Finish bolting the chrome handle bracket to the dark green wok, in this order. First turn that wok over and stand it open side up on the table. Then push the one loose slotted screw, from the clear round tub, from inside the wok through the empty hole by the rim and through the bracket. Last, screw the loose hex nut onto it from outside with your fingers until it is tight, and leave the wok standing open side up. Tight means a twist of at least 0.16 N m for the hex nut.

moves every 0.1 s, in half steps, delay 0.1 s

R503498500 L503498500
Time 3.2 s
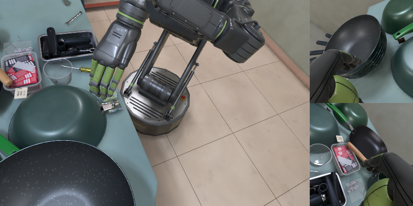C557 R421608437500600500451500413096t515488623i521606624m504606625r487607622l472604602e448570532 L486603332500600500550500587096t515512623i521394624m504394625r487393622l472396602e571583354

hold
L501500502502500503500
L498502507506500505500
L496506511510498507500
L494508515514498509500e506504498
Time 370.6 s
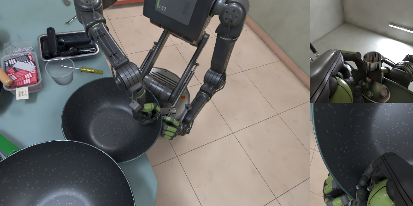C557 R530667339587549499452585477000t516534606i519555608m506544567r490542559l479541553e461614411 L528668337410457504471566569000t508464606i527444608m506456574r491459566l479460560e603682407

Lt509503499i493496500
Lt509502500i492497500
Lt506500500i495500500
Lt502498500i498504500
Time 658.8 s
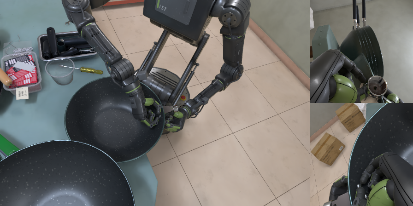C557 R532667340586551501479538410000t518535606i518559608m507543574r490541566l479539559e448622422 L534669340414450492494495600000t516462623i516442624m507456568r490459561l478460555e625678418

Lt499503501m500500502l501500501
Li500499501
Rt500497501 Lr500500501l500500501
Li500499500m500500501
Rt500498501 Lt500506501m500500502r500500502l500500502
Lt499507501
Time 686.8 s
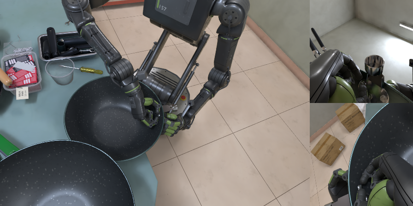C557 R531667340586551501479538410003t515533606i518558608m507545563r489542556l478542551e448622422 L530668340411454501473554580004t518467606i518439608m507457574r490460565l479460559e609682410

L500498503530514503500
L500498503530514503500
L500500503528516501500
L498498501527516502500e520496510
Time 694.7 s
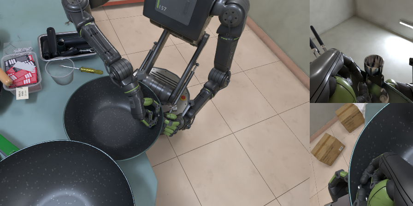C557 R531667340586551501479538410003t517533604i518558607m507544567r490541560l478540554e447622422 L529668340411455502474556579001t520465607i519444608m507455563r490457556l478459551e609682410

Ri501496499 L495494504500502500500t497492495i502507497
Rt501502500i501497499m500500497r500500497 L495494504511506502500t497494496i501506497
Rm500500498r500501497l500501498 L494494505522512503500t498495497i501505498
Rt500501500i500497499m500500497 L494496505527516502500t499496498i500504498m500500501r500500501l501500501
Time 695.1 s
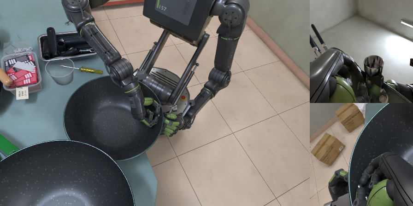C557 R531667340586551501479538410000t517535605i519557607m506543569r490541562l479540555e447622422 L529668340411455502475553581001t518465606i519444608m507455562r490457555l478458550e610682411

Rt500498501i499499500m500501498 L494496505530516503500t500497499i501503499m500501502r500501502l501501502
Ri499500501m500500502r500500501l501499501 L494496505530516503500t501498499m500501503r500501503
Rt500498502m500500504r500499503l501499503 L494496505530516503500m500501504r500501503l501501503
Rm500500505r500499504 L495496504530514503500i500502500r500501503
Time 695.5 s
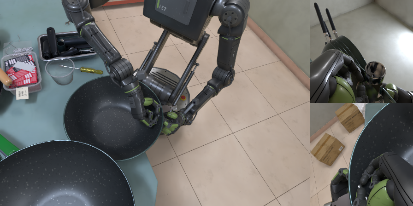C557 R531667340586551501478538410001t517534605i519556607m506544567r490541560l478541554e447622422 L529667340412452502484533593001t516465606i519444607m507455564r490458557l478459552e615681412

L495498504530514503500t501499500m499500503r500501503l500501503
Rm500500502r500500502l500500502 L494498505530516503500m499500503
L494498505527514502500r500500502
L495498504516510501500l501500501
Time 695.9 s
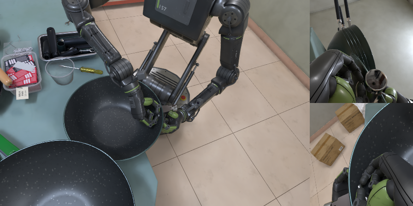C557 R531667340586551501478538410001t517534605i519556607m506544572r490540564l479540557e447622422 L529667340413450501495511599000t517465606i519444607m506456568r490459561l478460555e620679413

Lm500500501r500500501
L495496504502502499500i500501500
hold
L495496504500500500500
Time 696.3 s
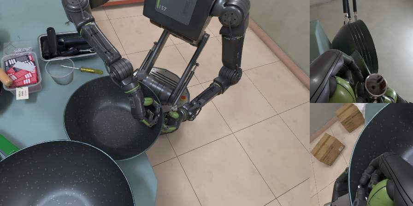C557 R531667340586551501478538410001t517534605i519556607m506543572r490541565l479540558e447622422 L529668340413450501499504600000t517465606i519444607m506456570r490459562l479460556e622678413

Rt500500501i500499500m500500501 Lm500500501r500501501l500501501
R508502504t501505498i501495497m500500499r500500499l500500499
Rt502508497i502492495m500500497r500500497l500500498 Lt501499500
R511504504t502509497i502491495
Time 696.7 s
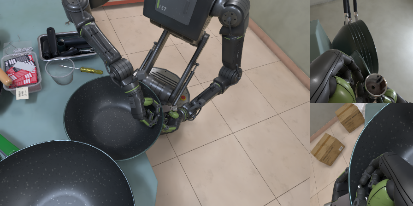C557 R531667340586551501478538410000t517535605i519556607m506543572r490541564l479540558e447622422 L529668340413450501499503600000t517465606i519444607m506456571r491460563l479461557e622678413

Rt501510496i502489494m500500497r500500497l501501498
Rm500500497r500500497l501501498 L494496505
Rt501511495i502488493l500501498
hold
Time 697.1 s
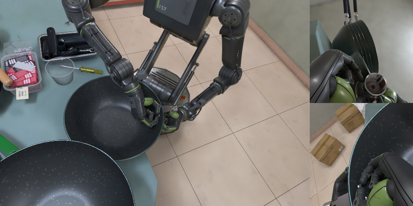C557 R531667340586551501478538410000t518535605i520556608m507543568r490541561l479540555e447622422 L529668340414450501499503600000t517465606i519444607m506456571r491460563l479461557e622678413

Rt502512494i503487492m500501498r500501498l500500498
Lt501497499i500503500
L492494503t501496498
Rt502514493i503485491m500500499r499501499l500501499
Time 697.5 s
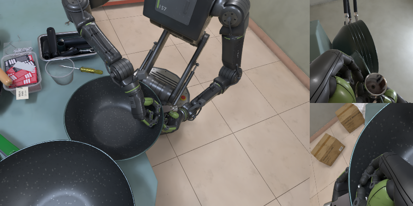C557 R531667340586551500478538410000t517535605i519556608m507544565r490541558l478541553e448622422 L529668340414450501499503600000t517465606i519444607m506456571r491460563l479461557e622678413

L490494503i500503499
Li500504499
Rt502515492i503484490m500501499r500501499l500500499 L488492504t501495498
L487492502497500500500
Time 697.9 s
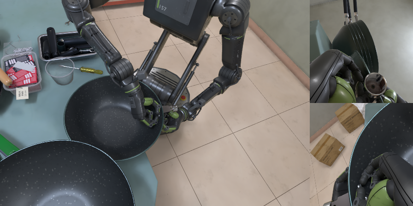C557 R531667340586551500478538410000t518535605i519556608m507544564r490542557l478542552e447622422 L529667340414450500499503600000t517465605i519444607m506456571r491460563l479461557e622678413

L488492504487494500500t501494498i501506499m500500499r499499499l500499499
L490492503476490498500
L490492503470488497500t501493497i501507498
L491490504470486497500t500492496i501507497m500500499r500500499
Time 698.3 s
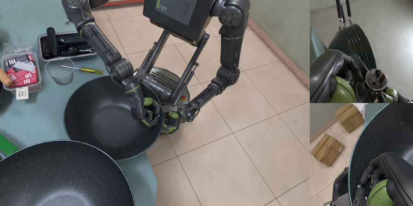C557 R531667340586551500478538410001t518535605i519556608m507545564r490543557l478542551e447622422 L529668339413451501493515599000t519465606i519444607m506456570r490459562l478460556e620679413

L491490504469486496500
L491490504469486496500t500490495i502508497l501500499
R512504506 L491490504469486499500
L491488504470488497500t499489494i502509496m500500499r500500499
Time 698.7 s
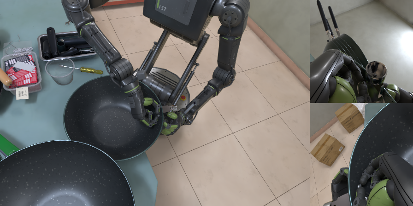C557 R531667340586551500478538410001t517535605i519556608m507545564r490543557l478542551e447622422 L529668339412453502483535592001t520466606i520444607m506456569r490459561l479460556e615681412

L491490504480492497500
Lt499487493i500510495m500500499l500500499
hold
L491490504498500501500t499486492i499511494m500500499r500499499
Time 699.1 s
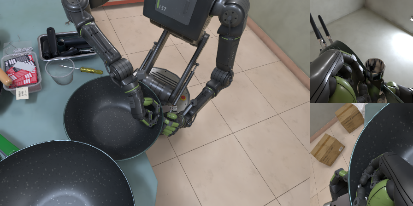C557 R531667340586551500478538410001t517535605i519556608m507545564r490543557l478542551e447622422 L529667339411454503480545587001t519466606i521444607m506456568r490459561l479460555e612681411

L490492503
Lt500485491i499512493m500500499
hold
Lt502484491i497510494m500500499r500500499l500499499
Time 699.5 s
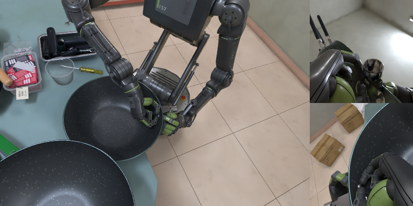C557 R530667340586551500478538410000t517536605i519557608m507545564r490543557l478542551e447622422 L529667340411454504480546587000t517465606i523446606m506456567r490458560l479460554e612681411

hold
Lt505483490i500513493r500500499
hold
Lt506482488i502514491m500500499r500500499
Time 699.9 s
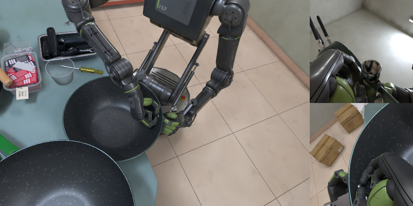C557 R530667340586551500477538410000t517536605i519557608m507545564r490543557l478542551e447622422 L529666340411454503479546586000t514465606i519445607m506456566r490458559l478459553e612681411

hold
Lt507480487i503515491r500499499l500500499
L490500500
Lt507479486i503516490m500499499
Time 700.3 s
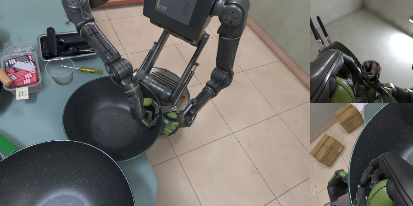C557 R530667340586551500477538410000t517536605i519557608m507545564r490543557l478542551e447622422 L529666340411454503479546586000t514465606i519445607m506456565r490458558l478459553e612681411

hold
Lt507478485i503517490r500500499
hold
Lt507477484i503518489m500500499l501499499
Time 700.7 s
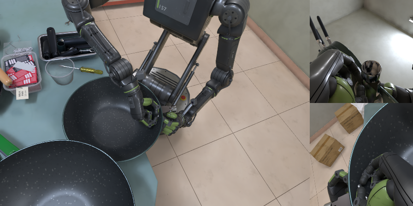C557 R530667340586551500477538410000t517536605i519557608m507545564r490543557l478542551e447622422 L529666340411454503479546586000t515465606i519445607m506455565r490457558l478459552e612681411

Lt508477483i504518488
hold
Lt508479485i503516490m500500499r499499499l500500499
L490504500t502487492i502510495m500500498r499499498
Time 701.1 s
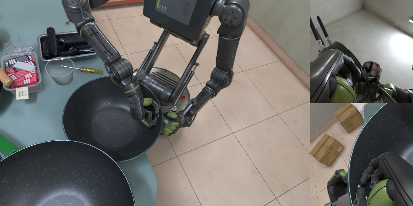C557 R530667340586551500478538410000t517536605i519557608m507545564r490543557l478542551e447622422 L529666340411454503479546586000t519462605i519447606m506455564r490457557l479458552e612681411

Lt501491495i501506498
L491506502t501495497i500502500
L490506503507504500500t500497498i500501500
L488506501520512500500t500499499
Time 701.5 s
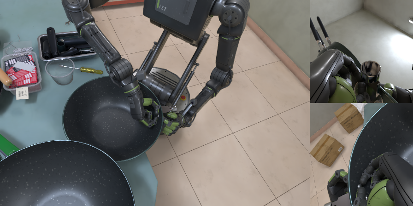C557 R530667340586551500477538410000t517536605i519557608m507545564r490543557l478542551e447622422 L529666340412453503479546586000t519462604i519446606m506455562r489457556l478458551e612681411

Rt502514494i503483489m500500499r500500499 L488506501530516500500t499500500i500500501m500500501r500500501
L488506501533518500500m500500502l501500501
L490506503534518502500t499500501i499499502m500500504r500501502l501501502
L488506501534518502500m500501504r500501503l501501503
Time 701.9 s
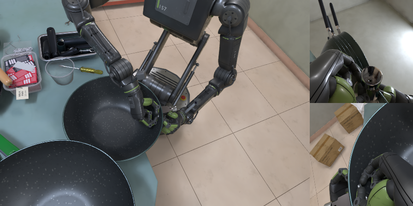C557 R530667340586551500477538410000t517536605i519557608m507545563r490543556l478542551e447622422 L529666340413451503489527596000t518464605i520446606m506455563r490457557l478458551e616680412

L488506501534518502500m500501504r500501503
L488508504533520500500t501499500r500501503l500501502
L488508504527516500500m500500503l500501502
L487508502516508498500t502499500r500501502
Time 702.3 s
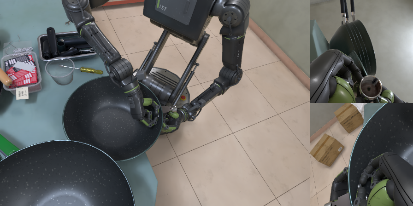C557 R530667340586551500477538410000t517536605i519557608m507545563r490543556l478542551e447622422 L529666340414449503501503600000t516465606i519446606m506456568r490459560l478460554e622678412

L487506502504502499500m500500502l501500502
L488506504496498498500t502499500r500500502
L488506504493498498500m500500501
Lm500500501r500500501
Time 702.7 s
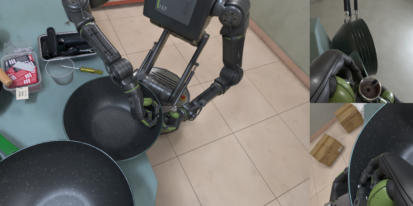C557 R530667340586551500477538410000t517536605i519557608m507545563r490543556l478542551e447622422 L529667340414449502501502600000t516465606i519446606m506457570r490459562l479460557e623678412

L488506501499500498500
hold
hold
R515500506t502508497i502490494 L492504503i500498502m500500501
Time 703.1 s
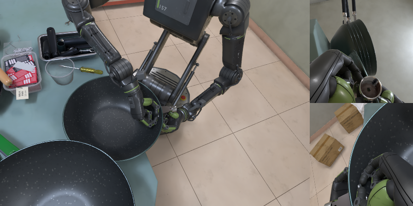C557 R530667340586551500477538410000t517536605i519557608m507545563r490543556l478542551e447622422 L529667340414449502500504600000t516465606i519446606m506457570r490459563l479460557e623678412

R512498506t500501500i500499500 L495504504t502500500i499496502m500500502r500501501l500500501
R511496504t500498500i500502500 L497504502t502501500i499494502m500500502r500500502l500500502
R510496503t499498500i498501500 L500506503i499494502m500500502r500500502e498502507
R507498502 L501506504t501502500i499495501m500500502r500500502
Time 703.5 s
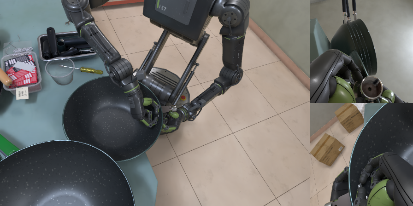C557 R530667340586551501478538410001t517536605i520558608m507545563r490543556l478542551e447622422 L529667340414449502500504600001t517466606i519442607m506457572r490459564l479460558e623678412

L502502503i499496501l500501501
R502498503 Li499498500
hold
Ri499502501 Lt500499500i500501500
hold
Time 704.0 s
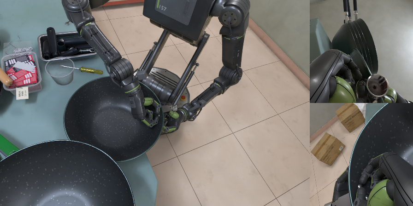C557 R531667340586551501479538410002t517535605i519558608m507545563r490543556l478542551e448622422 L529668340414449502501503600005t518467606i518438608m506457574r490460566l478461559e623678413

hold
Rt500499501
Lt500496500i501505500
hold
Rt500499500 L500498503i500500499
Ri500501501 Lt500500499i500502498
Lt500498498i500505497m500500498r500500498l501499498
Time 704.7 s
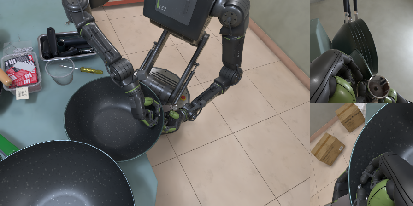C557 R531667340586551501479538410003t516534605i519559608m507545563r490543556l478542551e448622422 L530668340414449502501503600001t518465607i518440608m506457574r490460566l478461559e623678413

Lt501496497i501506497m500500497r500500497
Li501505498m500500497r500500497l501499497
Rt500501500 Lt501495498m500500497r500500497
Ri501500500 Li501505498m500500497r500500497l500500498
